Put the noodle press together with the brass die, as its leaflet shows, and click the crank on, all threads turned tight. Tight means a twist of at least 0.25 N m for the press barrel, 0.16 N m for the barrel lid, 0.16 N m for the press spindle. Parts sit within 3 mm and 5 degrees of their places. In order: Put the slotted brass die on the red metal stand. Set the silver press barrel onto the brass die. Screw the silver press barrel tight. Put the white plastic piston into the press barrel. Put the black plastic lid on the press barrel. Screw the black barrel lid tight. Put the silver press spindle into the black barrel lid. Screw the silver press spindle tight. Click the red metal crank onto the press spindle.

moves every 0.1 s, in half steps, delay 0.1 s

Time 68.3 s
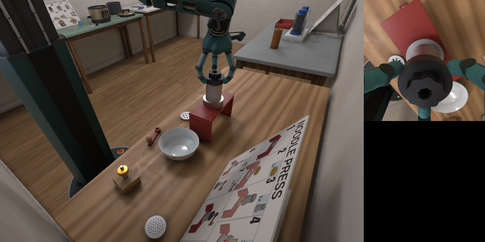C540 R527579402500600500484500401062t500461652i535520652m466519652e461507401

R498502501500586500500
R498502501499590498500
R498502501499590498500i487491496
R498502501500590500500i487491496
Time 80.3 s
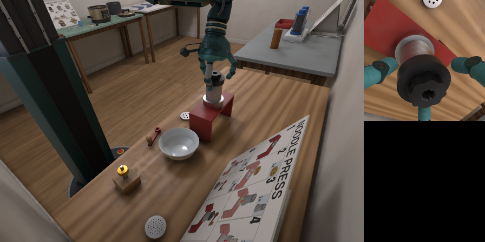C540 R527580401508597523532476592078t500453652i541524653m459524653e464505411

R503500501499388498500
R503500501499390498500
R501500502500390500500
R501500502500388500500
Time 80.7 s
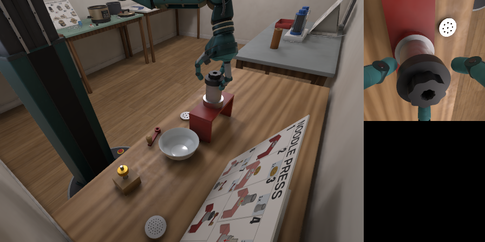C540 R527580401488597521453476585078t500453652i541524653m459524653e461509411

R502502499500414500500
R502500499500460500500
hold
hold
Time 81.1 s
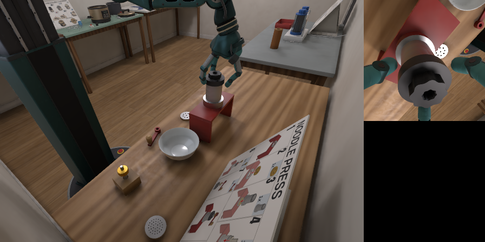C540 R527580401478597511413475543078t500453652i541524653m459524653e460510411

hold
Rt500505500i496497500m505497500
hold
Rt500505500i495497500
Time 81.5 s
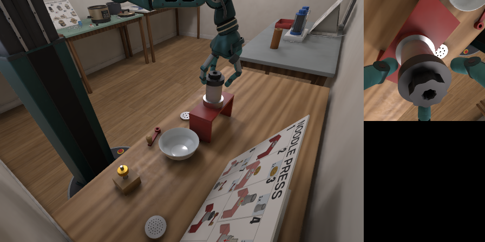C540 R527580401478597511413475543071t500456652i538522653m462522653e460510411

Rt500505500i495497500m505497500
Rt500501500i495497500m505497500
Rt500499500i499500500m505497500
Rt500504499i495497498m505497498
Rt500511497i487493496m512493496
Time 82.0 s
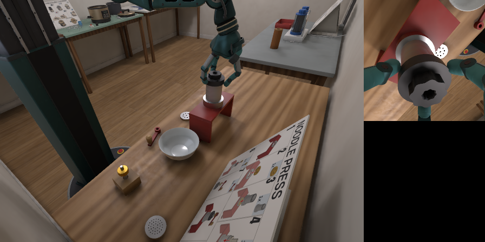C540 R527580401478597511413475543066t500457653i536521653m466520653e460510411

Rt500517495i480488493m518489493
Rt500518496i479488493m519489493
R499500498500524500500t500517496
R496500497500568500500
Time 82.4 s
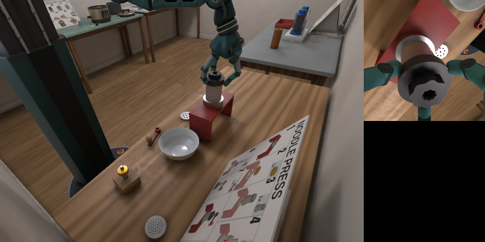C540 R527580401478597511414476545063t500459652i534520652m467519652e460510411

R496500497500596500500
R496500497500606500500t500516496i481488493
R496500500501608502500
R496500500501608502500
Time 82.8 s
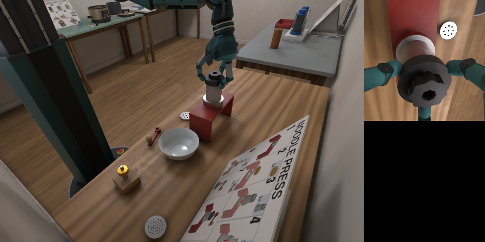C540 R527580401494597523474476594063t500459652i534520652m467519652e461508411

R496500500500608500500
R495500503500608500500
R495500503501606502500
R497500504503608501500
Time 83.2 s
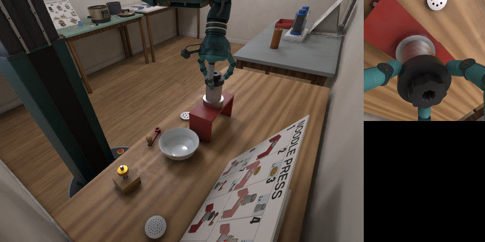C540 R527580401513597520551476583063t500459652i534520652m466519652e464505411

R497500504502608499500
R497500504500606500500i481488494m519488493
R498500505500606500500
R500500504502608499500i481488494m519488493
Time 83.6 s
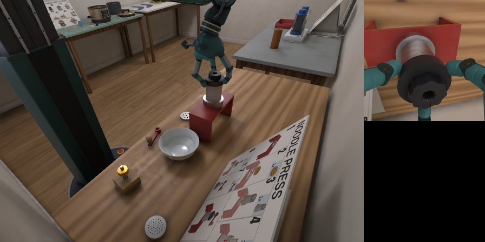C540 R527580401524597504595476520063t500459652i534520652m466519652e467501410

R500500504502608499500i482488494m519488493
R500500504502608499500i482488494m519488493
R502500504500608500500i481488494m519488493
R503500505499606498500t500516496i481488494m519487493
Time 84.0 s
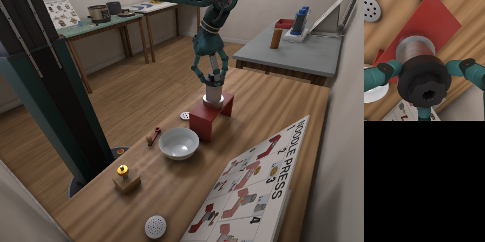C540 R527580401521597488585476452063t500459652i534520652m466519652e467501409

R504500503499606498500i481487493m519488493
R504500503501608497500i481487494m519487493
R504500503499608498500i481487493m519487493
R504500500499608498500i481487493m519487493
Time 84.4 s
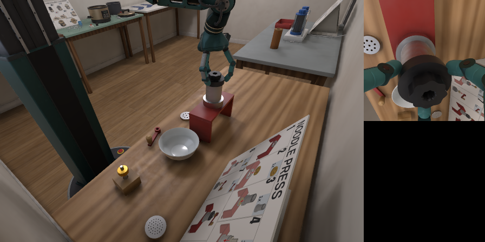C540 R527581402505597476524476406063t500460652i534520652m466519652e465504408

R504500500499608498500i481487493m519487493
R504500500499608498500i481487493m519487493
R504500498499608498500i481487493m519487493
R504500498498608501500i481487493m519487493
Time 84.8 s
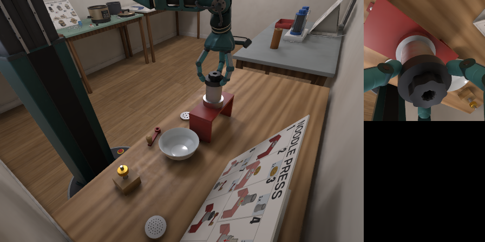C540 R527581402486597480447476418063t500459652i534520652m466519652e462507408

R504500498498602501500i481487493m519487493
R501500497497592499500i481487493m519487493
R501498497497578499500i481487493m519487493
R500498496497564499500i480486493m519488493
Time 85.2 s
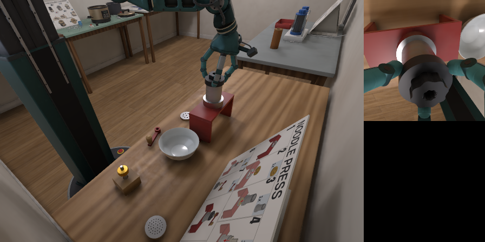C540 R527581402476597494407476472062t500461652i536521652m468519652e460510409

R501500493497544499500i479485493m516489494
R500500496498522501500i478485493m517489494
Ri479485493
Rt500513497i479486493m519488493
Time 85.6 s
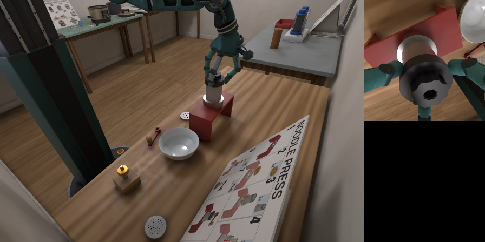C540 R528581402476597500403476495062t500462652i536521652m467519652e459510410

Ri479486493
Rt500507498i489493497m510494497
R497498499t500501500i499500500m500500501
Rt500499500i501500500m499500500
R497496499t500499500i501501500m499501500
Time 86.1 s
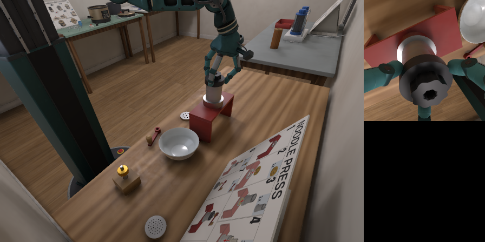C540 R528580402476597500403476496065t500460652i537521652m465520653e459510410

R497494499498502496500t500499500i502501500
R497492499499500489500t500498500i502501500m498501500
R497486499501498484500t500494500i505503500m493504499
R496480500501498479500t500493500i503502500m494503499
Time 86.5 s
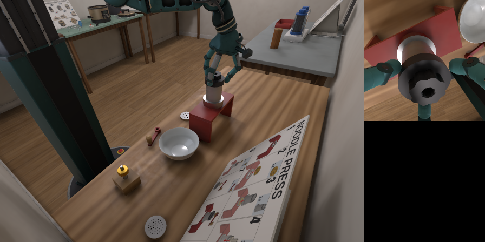C540 R527579402480598499402480497068t500458652i538522652m464521653e456513410

R496476500500498478500t500496500m496502500
R496470500500496478500
R498462501502496481500
R498458501501498488500
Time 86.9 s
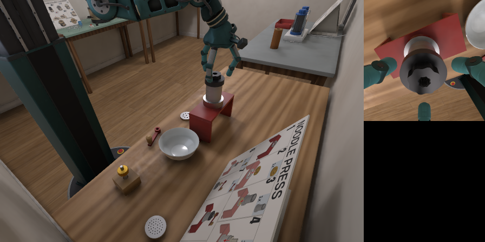C540 R527574401496600500400496494079t500452652i541524652m459524653e446521411

R489460487497496490500
R470470465496492482500
R454484451492488475500
R447496445491486471500
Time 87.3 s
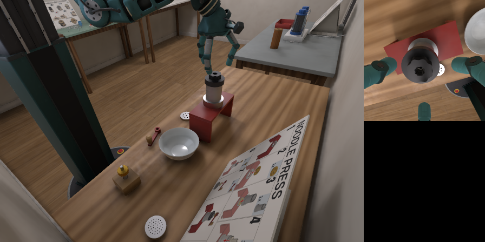C540 R523565397510599498401510489079t500452652i541524652m459524653e435528409

R446504442487486473500
R446510444483486475500
R449512445485488483500
R450514442488488494500
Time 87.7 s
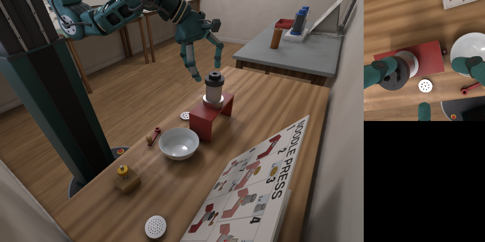C540 R513566386529595491406527478079t500452652i541524652m459524653e421533409

R456510446490488503500
R462506454493490503500
R475504470495494503500
R488502488
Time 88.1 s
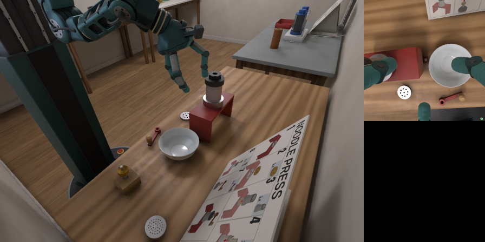C540 R503568374532594487409527468079t500452652i541524652m459524653e414535409

hold
hold
hold
B498500495
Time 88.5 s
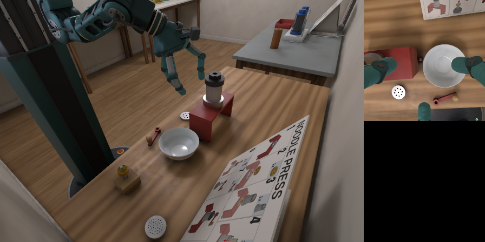C540 R502568372532594486409526467079t500452652i541524652m459524653e413535408

B491500481
R499500498 B484501463
B479501452
R491496500 B479501454
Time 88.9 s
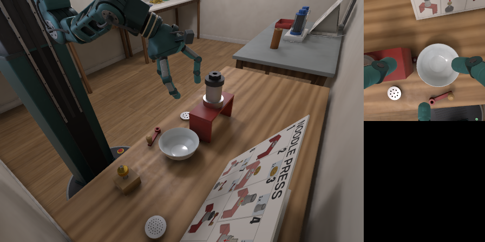C540 R496569367530594484407525472079t500452652i541524652m459524653e409535408

B484501465
R503500501 B493500483
R510504500501500502500
hold
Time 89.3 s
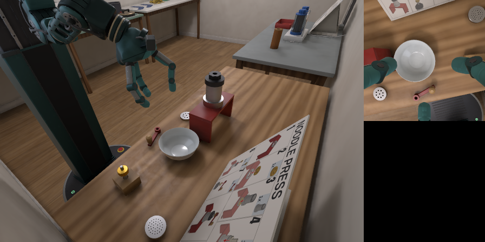C540 R481567358529594481405526482079t500452652i541524652m459524653e401535408

hold
hold
hold
hold
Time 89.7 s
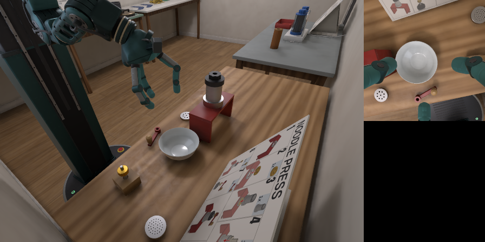C540 R484568358528594482405525482079t500452652i541524652m459524653e401535408

hold
hold
R487510485497500499500
R466522472494500499500
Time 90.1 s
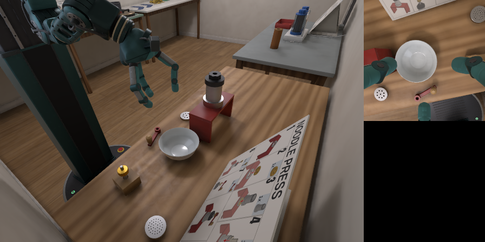C540 R483568358529594482405525482079t500452652i541524652m459524653e401535408

R452542465494500499500
R448560460494500502500
R452574458496498508500
R454582459501498512500
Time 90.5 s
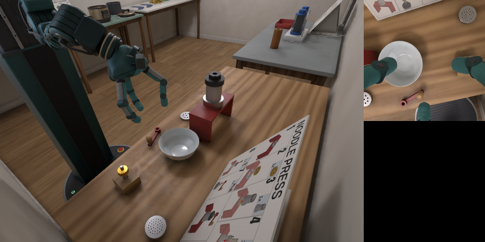C540 R473579350528593477405524481079t500452652i541524652m459524653e397535409

R457584459508500519500
R457580459513500523500
R456570457520498525500
R456560457523498526500
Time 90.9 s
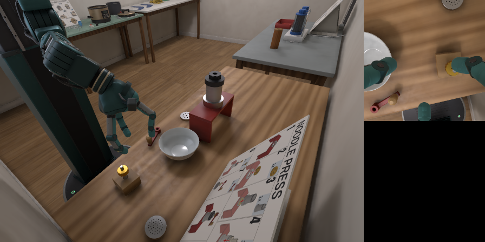C540 R464595342517597483403513481079t500452652i541524652m459524653e400534402

R459542462522498521500
R464526469519500516500
R480510482
R495502496502500503500
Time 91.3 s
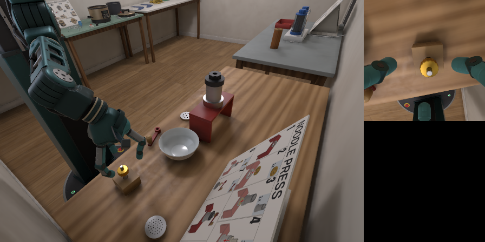C540 R454605333501600500402501481079t500452652i541524652m459524653e406527385

hold
hold
R500500500
hold
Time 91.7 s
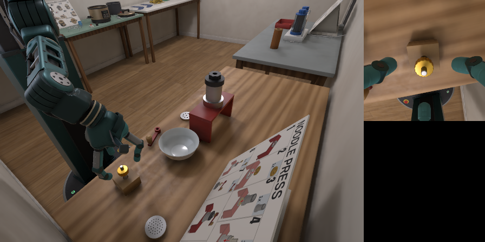C540 R454605334500600500402500481079t500452652i541524652m459524653e407527385

R500504500500492500500t500505501i495497500m505497500
R501510502500476500500t500511501i490494500m510494500
R501520502500472500500t500512500i490494500m511494500
R500534500500484500500t500512500i490494500m511494500
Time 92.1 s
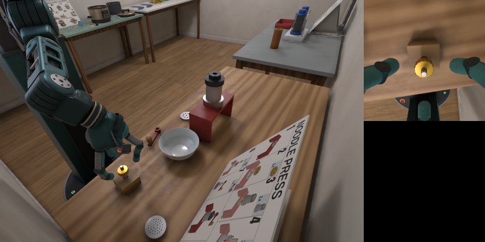C540 R454606334500600500404500472069t500457653i537521653m463522653e407526383

R500542500500494500500t500505499i494497499m506496499
R500538500t500517494i480488492m520488491
R500524500t500503500i497498500m502499500
R500510500t500509498i490494497m511494497
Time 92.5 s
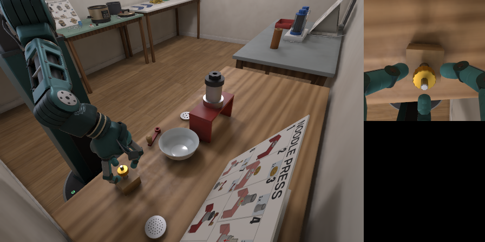C540 R454614334500600500406500465040t500471651i524514651m476514651e411521376

Rt500494503i507504504m493504504
hold
Rm493504503
Rm497502500
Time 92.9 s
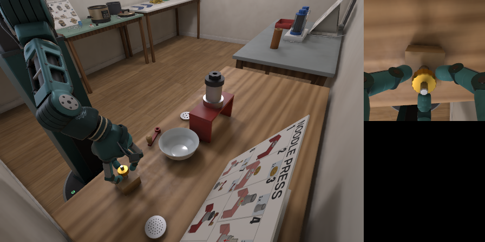C540 R454616334500600500406500465039t500472652i524514652m477514652e412520375

hold
Rt500502500i498499500m503498500
Rt500506500i495497500m504498500
Rm504498500
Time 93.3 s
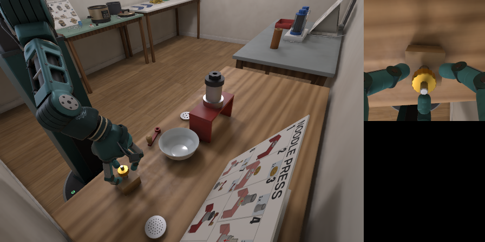C540 R454616334500600500406500465042t500471653i525515653m475514653e412520375

Rt500505500i495497500m505497500
Rt500505500i494497500
Rt500505500i494497500m505497500
Rt500501500i499499500m502499500
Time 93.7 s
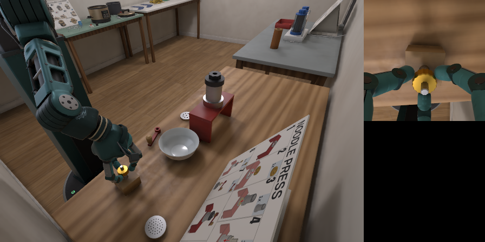C540 R454616334500600500406500465029t500477653i520511653m480512653e412520375

Rt500504498i494496497m506497498
Rt500509496i488493494m511494495
Rt500512494i485491491m515491492
hold
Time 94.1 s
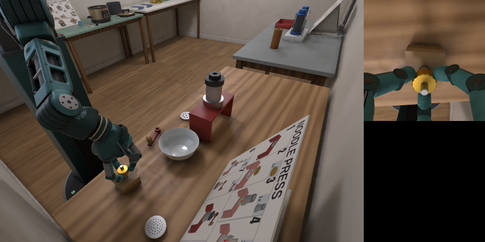C540 R454616334500600500406500465027t500478652i518511653m481511653e412520375

R500490500t500510496i488493494m512493494
R500476500t500507497i490494495m509494495
R500460500
R501444502
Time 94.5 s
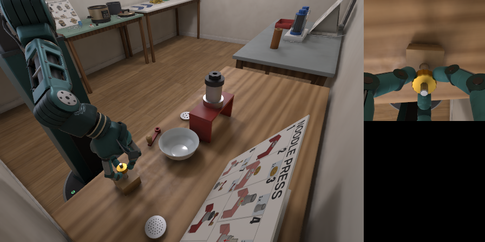C540 R454611334500600500406500465027t500478652i518511652m481511652e409523379

R515434514500492500500t500509497i489494495m511493495
R534430532500482500500t500510496i488493494m512493494
R551430545500478500500t500511495i486492493m514492493
R558436550500476500500
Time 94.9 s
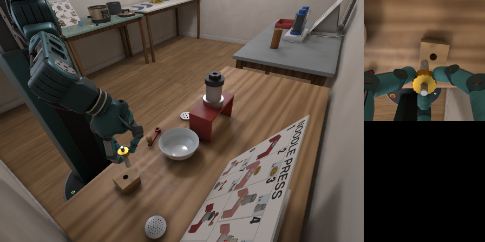C540 R459598338500600500410500457027t500478652i518511652m481511652e408527385

R562440554500476500500
R561442557503476501500
R561442557503476501500
R563444556502476499500
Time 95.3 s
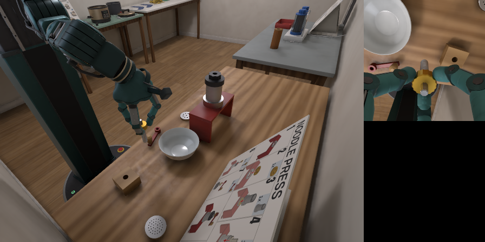C540 R474583352499600500420500439026t500479652i518511652m481511652e415526390

R563448556500476500500
R564448558500476500500
R565450559502478499500
R565450559502478499500
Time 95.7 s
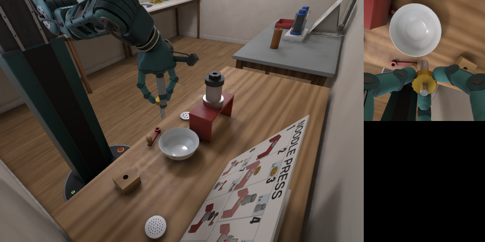C540 R486573363500600500431500428026t500479652i518511652m481511652e422524391

R565452559500476500500
R566454561500476500500
R566458561502476499500
R566460561502476499500
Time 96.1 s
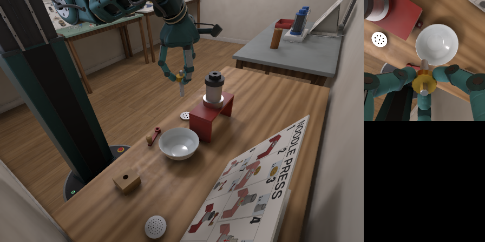C540 R502562379500600500447500415026t500479652i518511652m481511652e436517394

R568462563500476500500
R569464564500476500500
R568470563502478499500
R564476558502480499500
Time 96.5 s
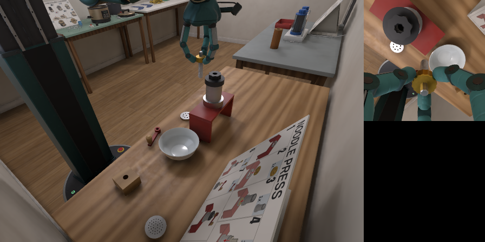C540 R516555391499600500461500408026t500479652i518511652m481511652e446509397

R553484549500484500500
R543490538499486498500
R525494522
R507496507
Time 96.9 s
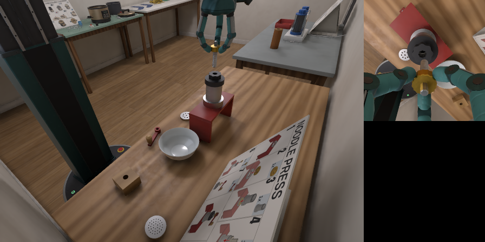C540 R527553401500600500473500404026t500479652i518511652m481511652e457497401

R500500500502500499500
hold
R499498498
hold
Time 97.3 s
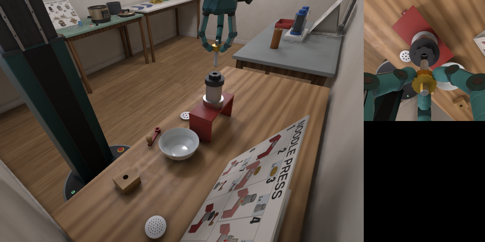C540 R527553401500600500473500404026t500479652i518511652m481511652e458495401

hold
R500508500500496500500
R499516498500490500500
R499518498500490500500
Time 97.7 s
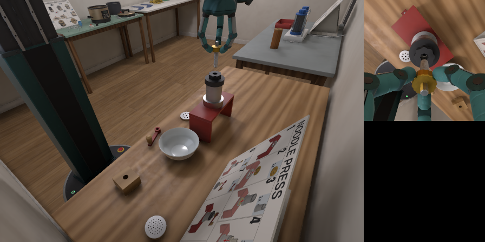C540 R527555401500600500476500403026t500479652i518511652m481511652e459494401

R500518500500492500500
R500518500
R500516500
R500514500
